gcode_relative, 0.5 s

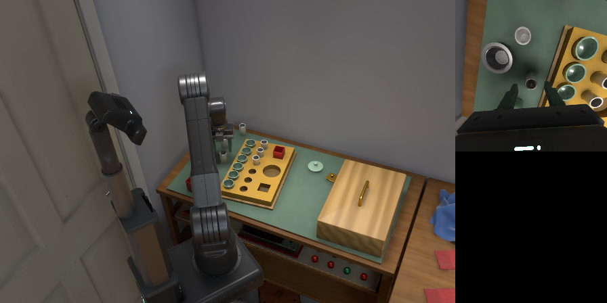R 354 498 92, 1 0 -100, 84 -54 0, 55. Base. Camera -276 -917 1445, 31 68 -66, 87 -49 -9

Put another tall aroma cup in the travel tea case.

G91 G1 X0.1 Y-0.2 Z-23.4 A0.0 B0.0 C0.0 S46.2
